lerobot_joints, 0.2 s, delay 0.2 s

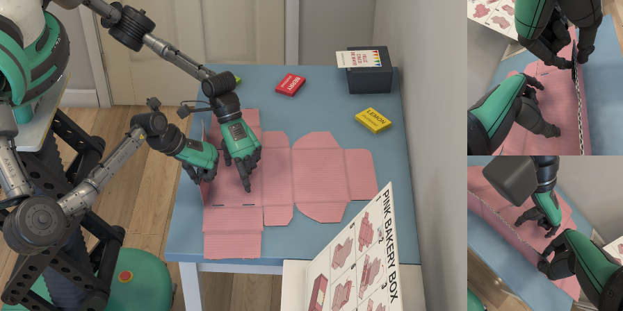R joints 33 45 -62 121 21 -71 53, 398 -80 912, -2 0 -100, 96 27 -2, 0, tips 16 36 124, 16 56 124, 7 45 63, -10 43 56, -22 42 51. L joints 35 21 -52 86 48 -56 -16, 472 -16 865, 1 -1 -100, -52 85 -1, 61, tips 14 6 124, 15 -97 125, 6 -44 70, -10 -41 62, -21 -40 56. Torso joints 367. Base. Camera 623 -1271 2080, -9 73 -67, 100 8 -5
{"right_j1.pos": 32.6, "right_j2.pos": 44.8, "right_j3.pos": -61.7, "right_j4.pos": 121.1, "right_j5.pos": 20.7, "right_j6.pos": -70.6, "right_j7.pos": 52.5, "right_grip.pos": 0, "right_thumb_x.pos": 16.0, "right_thumb_y.pos": 35.9, "right_thumb_z.pos": 123.7, "right_index_x.pos": 16.1, "right_index_y.pos": 56.4, "right_index_z.pos": 124.4, "right_middle_x.pos": 6.9, "right_middle_y.pos": 44.8, "right_middle_z.pos": 62.9, "right_ring_x.pos": -9.8, "right_ring_y.pos": 43.2, "right_ring_z.pos": 55.6, "right_little_x.pos": -22.1, "right_little_y.pos": 41.8, "right_little_z.pos": 51.0, "left_j1.pos": 35.0, "left_j2.pos": 21.0, "left_j3.pos": -52.4, "left_j4.pos": 85.8, "left_j5.pos": 47.9, "left_j6.pos": -56.2, "left_j7.pos": -15.8, "left_grip.pos": 63, "left_thumb_x.pos": 14.2, "left_thumb_y.pos": 5.8, "left_thumb_z.pos": 123.9, "left_index_x.pos": 14.5, "left_index_y.pos": -96.5, "left_index_z.pos": 125.3, "left_middle_x.pos": 6.3, "left_middle_y.pos": -43.8, "left_middle_z.pos": 70.1, "left_ring_x.pos": -10.0, "left_ring_y.pos": -40.8, "left_ring_z.pos": 62.2, "left_little_x.pos": -21.0, "left_little_y.pos": -40.0, "left_little_z.pos": 56.3, "t1.pos": 367.3, "forward.pos": 0.0, "left.pos": 0.0, "turn_left.pos": 0.0}

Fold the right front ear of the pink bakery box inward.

{"right_j1.pos": 33.8, "right_j2.pos": 43.6, "right_j3.pos": -61.4, "right_j4.pos": 118.8, "right_j5.pos": 22.7, "right_j6.pos": -70.9, "right_j7.pos": 51.0, "right_grip.pos": 5, "right_thumb_x.pos": 16.0, "right_thumb_y.pos": 33.3, "right_thumb_z.pos": 123.9, "right_index_x.pos": 15.1, "right_index_y.pos": 60.2, "right_index_z.pos": 124.4, "right_middle_x.pos": 6.9, "right_middle_y.pos": 44.3, "right_middle_z.pos": 63.3, "right_ring_x.pos": -9.9, "right_ring_y.pos": 42.8, "right_ring_z.pos": 55.7, "right_little_x.pos": -21.7, "right_little_y.pos": 41.5, "right_little_z.pos": 51.3, "left_j1.pos": 34.2, "left_j2.pos": 20.7, "left_j3.pos": -52.9, "left_j4.pos": 83.4, "left_j5.pos": 48.0, "left_j6.pos": -54.5, "left_j7.pos": -17.2, "left_grip.pos": 59, "left_thumb_x.pos": 15.3, "left_thumb_y.pos": 2.7, "left_thumb_z.pos": 124.8, "left_index_x.pos": 14.7, "left_index_y.pos": -95.5, "left_index_z.pos": 125.4, "left_middle_x.pos": 6.3, "left_middle_y.pos": -43.8, "left_middle_z.pos": 72.1, "left_ring_x.pos": -10.1, "left_ring_y.pos": -40.8, "left_ring_z.pos": 63.4, "left_little_x.pos": -21.1, "left_little_y.pos": -39.0, "left_little_z.pos": 57.5, "t1.pos": 366.5, "forward.pos": 0.1, "left.pos": 0.0, "turn_left.pos": 0.0}
